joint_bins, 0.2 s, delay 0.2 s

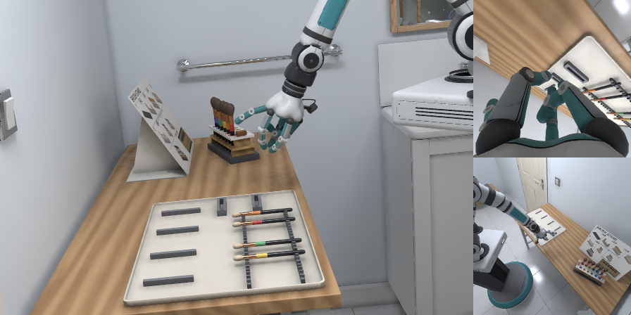R joints -35 22 128 -20 2 -64, 484 296 141, 38 25 -89, -50 87 3, 20, tips 0 -16 147, -20 7 93, 11 15 147, -11 15 147, -109 -35 131. Torso joints 722. Base. Camera -679 1520 571, 70 -66 -26, -70 -71 -10

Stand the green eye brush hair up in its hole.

104 137 113 136 148 130 32 128 128 128 128 128 128 128 128 128 128 128 128 128 128 128 128 128 128 128
